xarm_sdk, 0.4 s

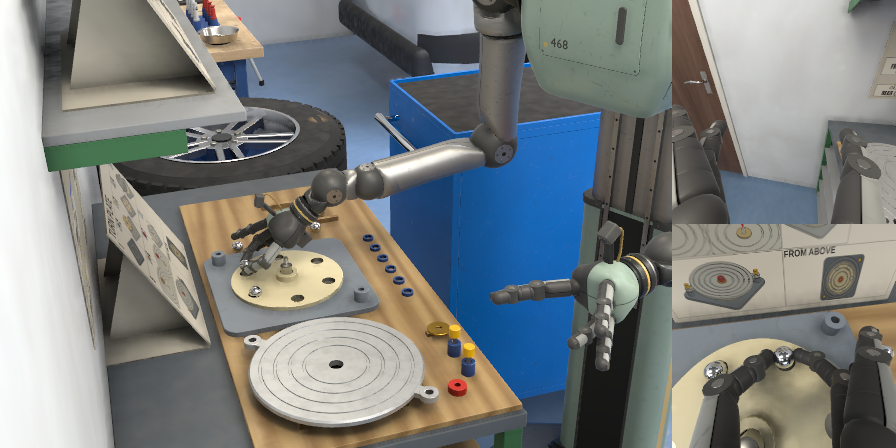R 522 -499 58, 65 -39 -65, -48 -87 5, 20, tips 0 -20 144, 23 88 141, 0 18 145, -23 85 142. L 578 262 308, 97 -21 -7, -22 -97 -11, 126, tips 0 76 145, 23 -102 129, 0 -74 147, -23 -102 129. Base. Camera 1357 813 916, -57 -69 -45, -76 65 -4
right.set_servo_cartesian([522.4, -499.3, 57.7, 175.9, -49.6, -25.8])
right.set_gripper_position(134)
right.move_thumb(0.0, -20.0, 144.2)
right.move_index(23.0, 87.8, 140.9)
right.move_middle(0.0, 17.5, 145.4)
right.move_ring(-23.0, 85.2, 142.3)
left.set_servo_cartesian([577.7, 261.7, 307.8, -124.1, -82.7, -68.4])
left.set_gripper_position(850)
left.move_thumb(0.0, 75.5, 145.0)
left.move_index(23.0, -102.4, 129.4)
left.move_middle(0.0, -74.1, 146.5)
left.move_ring(-23.0, -102.4, 129.4)
base.move(0.0, 0.0, 0.0)

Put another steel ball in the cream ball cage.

right.set_servo_cartesian([521.8, -500.8, 52.8, 175.9, -49.6, -25.8])
right.set_gripper_position(148)
right.move_thumb(0.0, -20.9, 144.2)
right.move_index(23.0, 86.5, 141.8)
right.move_middle(0.0, 18.5, 145.4)
right.move_ring(-23.0, 85.1, 142.4)
left.set_servo_cartesian([577.7, 261.6, 307.8, -124.1, -82.6, -68.5])
left.move_thumb(0.0, 75.8, 144.8)
left.move_index(23.0, -102.2, 128.7)
left.move_ring(-23.0, -102.2, 128.7)
base.move(0.0, 0.1, 0.0)
